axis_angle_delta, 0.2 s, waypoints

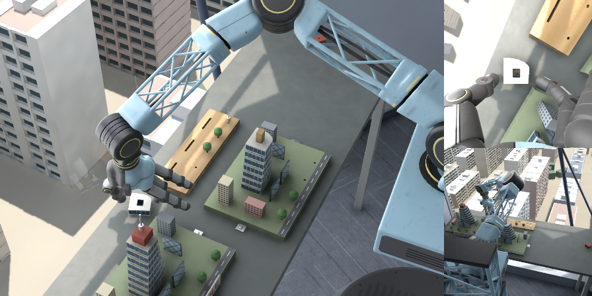R 774 205 57, 2 -20 -98, -94 -35 5, 70, tips 0 -48 176, 30 125 157, 0 46 178, -30 122 159. Base. Camera 98 1195 1466, 28 -63 -72, -91 -41 0

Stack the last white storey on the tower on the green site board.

position: 0.3 0.1 -0.2; rotation: 0.39 -0.84 0.37 0.9; gripper: 7.1; thumb: 0.0 0.0 0.0; index: 0.0 0.0 0.1; middle: 0.0 0.0 0.0; ring: 0.0 0.3 -0.3
base: 0.0 0.0 0.0
